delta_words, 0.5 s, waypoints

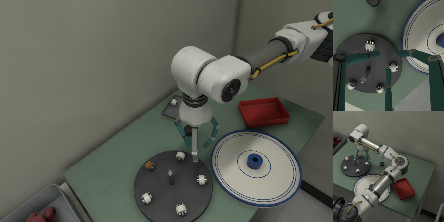R 31 558 379, 0 100 -1, 77 -1 -63, 44, tips 0 -28 199, 24 14 199, -25 14 199. Base. Camera 667, -8 71 70, 99 11 0

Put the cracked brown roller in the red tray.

R left 131 down 3 ccw 1 open 1t500500500i501501500m500500500 B500500500
